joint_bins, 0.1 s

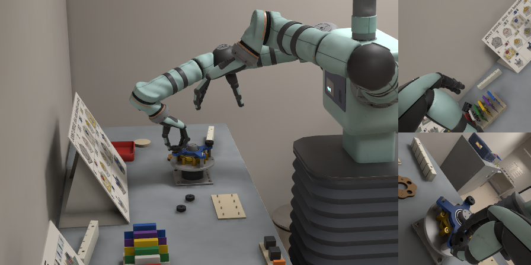R joints 78 32 -82 45 156 -140 -110, 505 -233 120, 0 0 -100, -97 -22 0, 20, tips 12 23 104, 18 55 105, 4 55 105. L joints 100 88 -70 126 110 -91 91, 436 240 404, 0 0 -100, -100 0 0, 81, tips 13 10 103, 18 -89 104, 3 -90 105. Torso joints 306. Base. Camera 646 1688 859, -10 -94 -34, -99 11 0

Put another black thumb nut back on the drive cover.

122 135 139 130 129 143 153 15 128 125 129 128 130 129 128 129 128 128 128 128 128 128 128 128 255 128 128 128 128 128 128 128 128 128 128 128 128 128
